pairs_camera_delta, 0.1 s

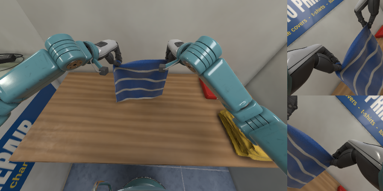R 108 -148 494, -3 25 97, -8 -97 24, 0, tips 15 40 125, 22 50 126, 3 47 124. L -110 -146 494, 18 27 95, -36 91 -20, 0, tips 17 -38 125, 22 -53 127, 6 -49 125. Base. Head 0 50. Camera 579, 0 -64 -77

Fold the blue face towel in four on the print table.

R: position x=+1 y=-12 z=+27 rotation rx=+0.0 ry=-0.7 rz=-0.1 thumb thumb_x=+5 thumb_y=+38 thumb_z=-20 index index_x=-5 index_y=-26 index_z=-14 middle middle_x=+2 middle_y=-11 middle_z=-6 | L: position x=-2 y=-14 z=+27 rotation rx=+0.1 ry=+0.8 rz=+1.1 thumb thumb_x=+2 thumb_y=-39 thumb_z=-20 index index_x=-3 index_y=+28 index_z=-14 middle middle_x=-1 middle_y=+10 middle_z=-6 | base forward=+0 left=+0 turn_left=+0.0
